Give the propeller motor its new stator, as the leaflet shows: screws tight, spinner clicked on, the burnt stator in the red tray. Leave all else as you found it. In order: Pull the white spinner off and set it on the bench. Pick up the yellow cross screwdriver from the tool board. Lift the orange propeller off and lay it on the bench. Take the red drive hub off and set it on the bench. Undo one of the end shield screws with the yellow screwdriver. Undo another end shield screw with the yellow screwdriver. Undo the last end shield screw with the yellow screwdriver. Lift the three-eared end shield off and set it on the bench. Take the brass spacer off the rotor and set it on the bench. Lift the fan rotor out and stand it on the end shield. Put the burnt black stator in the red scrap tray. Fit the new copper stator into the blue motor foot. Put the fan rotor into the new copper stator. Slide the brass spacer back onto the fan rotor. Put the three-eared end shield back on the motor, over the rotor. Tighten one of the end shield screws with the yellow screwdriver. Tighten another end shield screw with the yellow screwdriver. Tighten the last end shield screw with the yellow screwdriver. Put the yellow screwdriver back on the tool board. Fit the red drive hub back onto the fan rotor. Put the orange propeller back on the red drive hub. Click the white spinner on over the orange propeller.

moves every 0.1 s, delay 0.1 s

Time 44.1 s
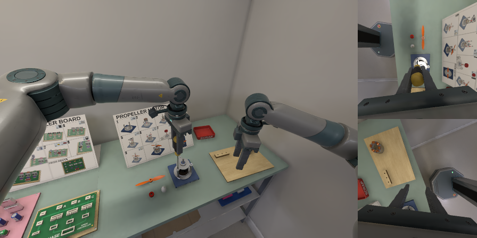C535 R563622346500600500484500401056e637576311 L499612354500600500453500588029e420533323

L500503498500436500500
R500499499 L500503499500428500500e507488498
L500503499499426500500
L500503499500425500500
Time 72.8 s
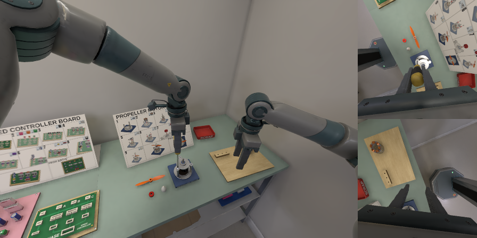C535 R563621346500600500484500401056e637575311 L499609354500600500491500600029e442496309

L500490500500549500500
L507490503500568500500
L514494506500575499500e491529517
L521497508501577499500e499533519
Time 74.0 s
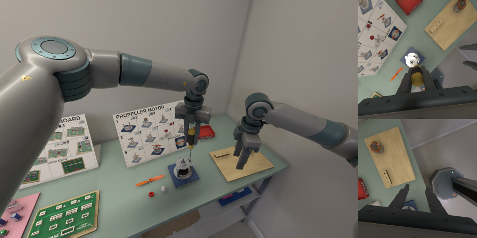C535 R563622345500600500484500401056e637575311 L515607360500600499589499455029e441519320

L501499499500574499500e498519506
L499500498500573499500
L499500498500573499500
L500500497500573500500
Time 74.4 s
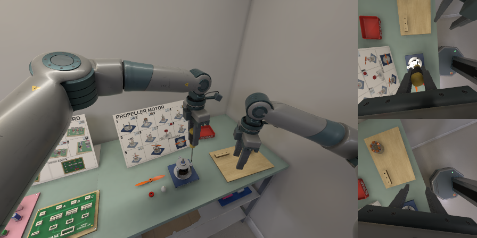C535 R563622345500600500484500401056e637575311 L516607361500600499528499404029e441526322

L500499497501574500500
L500499497500574500500
L499499497500574499500e499513503
L498500497500573500500
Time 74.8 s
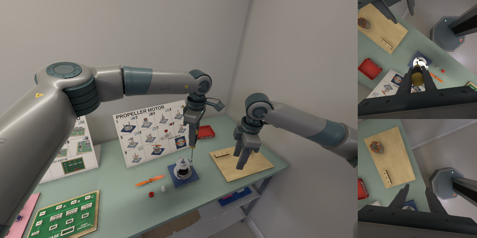C535 R563622345500600500484500401056e637575311 L516607360500600500449500414029e439531324

L498500498500573500500
L498499498500574500500
L498499498500574500500
L498499498500574499500
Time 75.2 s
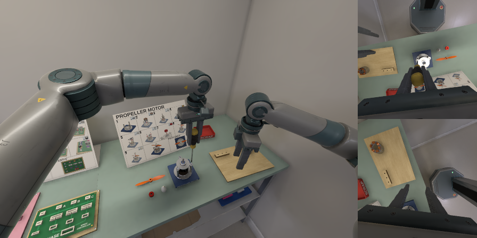C535 R563621345500600500484500401056e637575311 L516607360500600499402499478029e439534325

L498500498501570500500
L498500498501551500500
L499499499
L499498499500512500500
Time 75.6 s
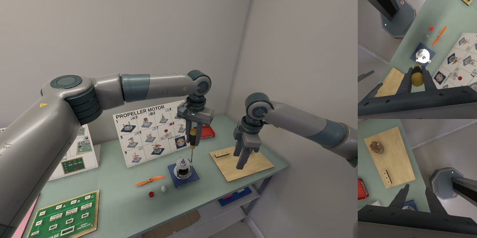C535 R563621345500600500484500401056e637575311 L516608360500600500414500552029e438538325

hold
hold
hold
hold
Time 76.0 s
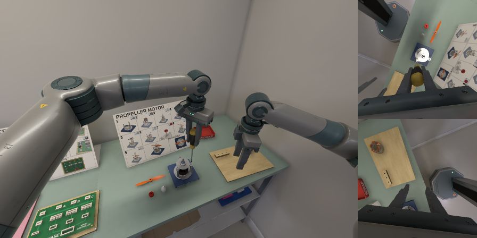C535 R563621345500600500484500401056e637575311 L516608360500600500420500560029e437538325

L499504498500522500500e502505501
L499509498500541500500e500509501
L499512498500540500500
L499511499500525500500
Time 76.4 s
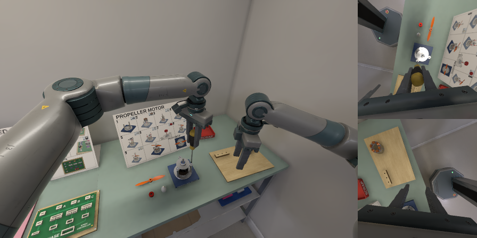C535 R563622345500600500484500401056e637575311 L516609360500600500438500578029e437539326

L499507499
hold
hold
hold
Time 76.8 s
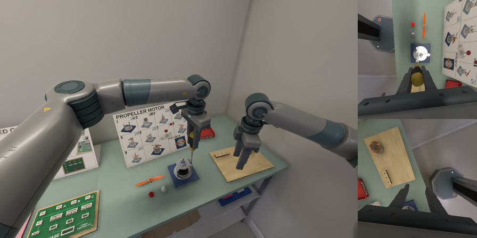C535 R563622345500600500484500401056e637575311 L516611360500600500450500587029e437541326

hold
L499503498500477500500
L500502498500454500500
L500502498500436500500
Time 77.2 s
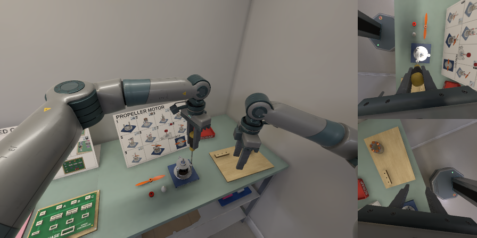C535 R563622346500600500484500401056e637575311 L516611360500600500441500581029e437541326

L500502498500429500500
L500502498500426499500
L500502499500425499500e503493499
L500502499500424499500
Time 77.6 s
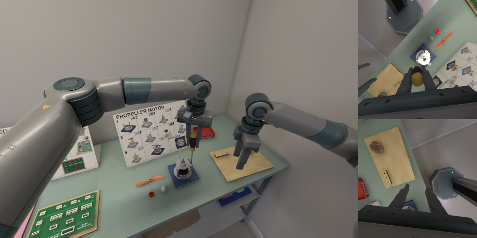C535 R563622346500600500484500401056e637576311 L516611360499600500402499518029e438539326

L500502499499424499500
L500501499500425500500
L500501499500425500500
L500501499500425500500e505490498
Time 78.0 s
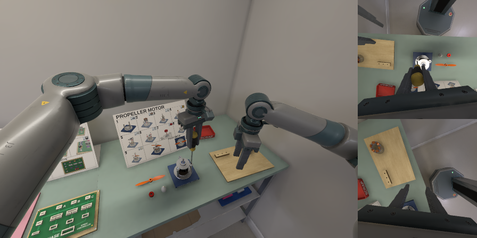C535 R563622346500600500484500401056e637575311 L516611360500600500420500440029e439536325

L500501499500425500500
L499501500500425499500
L499501500500425500500
L499501499500425500500
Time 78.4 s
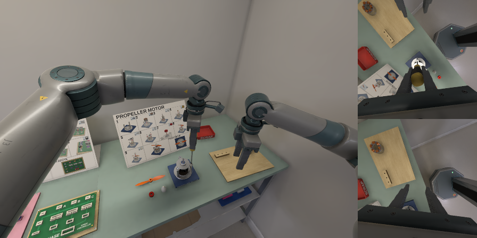C535 R563622346500600500484500401056e637576311 L516612361500600499490499400029e440532324

L499501499500425500500
L499501499501425500500e507485496
L499501499500425500500
L499501499500425500500
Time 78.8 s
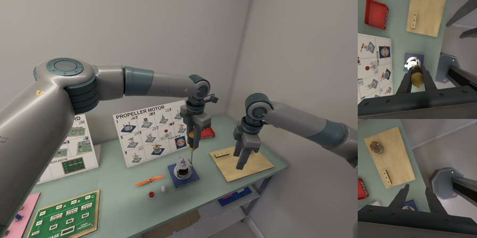C535 R563622346500600500484500401056e637575311 L516611361501600499566499425029e441528323

L499501499500425500500
L499501498500425500500
L498501498500425501500e512483494
L498501498500425501500
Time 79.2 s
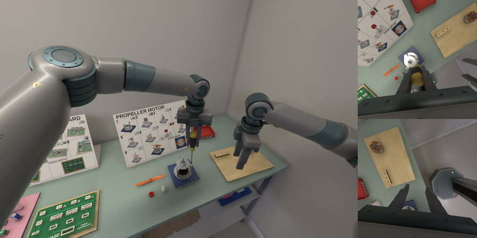C535 R563622346500600500484500401056e637575311 L516611361501600500600499498029e442522322

L499501498500429501500
L499498498500448501500
L499495498500474500500
L499495498500512500500
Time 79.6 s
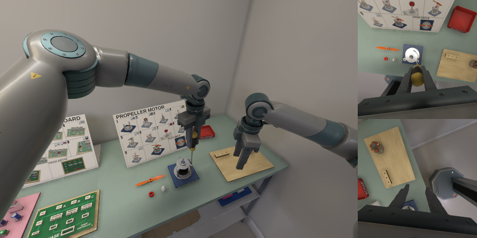C535 R563622346500600500484500401056e637575311 L515611361500600500578500563029e445516319

L499495499500543500500
L499496499500565500500
L499498499501574500500
L500499499501577499500e493519507
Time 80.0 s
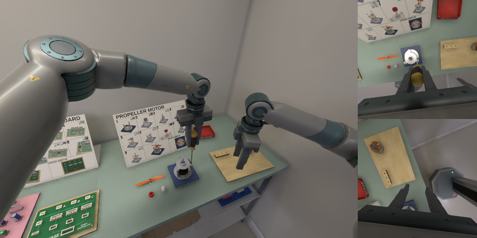C535 R563622345500600500484500401056e637575311 L515610361500600499597500523029e444518320

L500499499500578499500
L501499499500578499500
L500499498500578500500
L500499498501578500500
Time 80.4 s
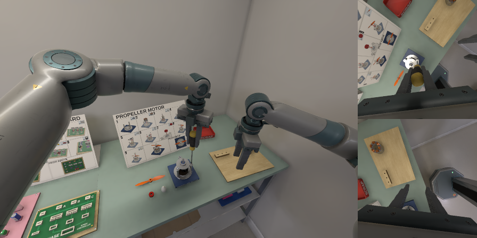C535 R563622345500600500484500401056e637575311 L516610361501600499581499441029e441524322

L500499498501579500500
L500499498500579500500
L500499497500579500500
L499499497500579500500
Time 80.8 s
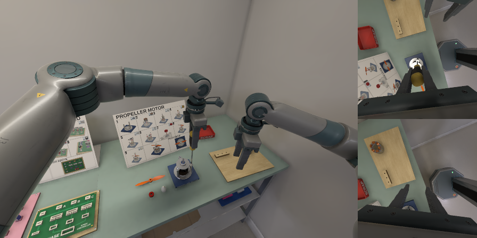C535 R563622345500600500484500401056e637575311 L516610360500600500507500400029e440530324

L499499497500579500500e500513503
L499499498500578500500
L498499498500578500500
L498499498500579500500
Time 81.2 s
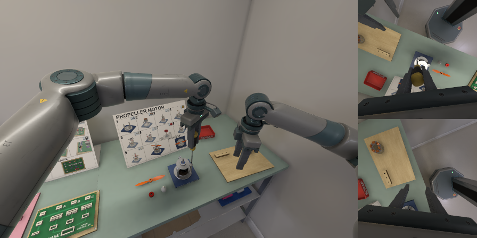C535 R563622345500600500484500401056e637575311 L516611360500600500428500430029e439534325

L498498498500579500500
L498499498500578500500
L498499498500576500500
L498499498500575500500
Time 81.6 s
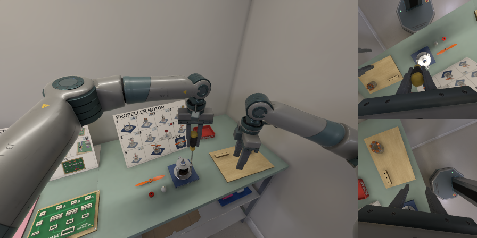C535 R563622345500600500484500401056e637575311 L516610360500600500401500510029e438538325

L498499499500574500500
L499502499500557500500
L499504499501534500500
L499505499e501502500
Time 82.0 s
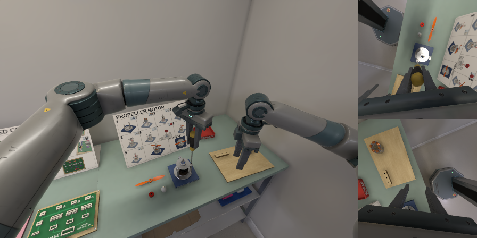C535 R563622345500600500484500401056e637575311 L516611360500600500433500575029e437541326

L499503498
hold
hold
hold
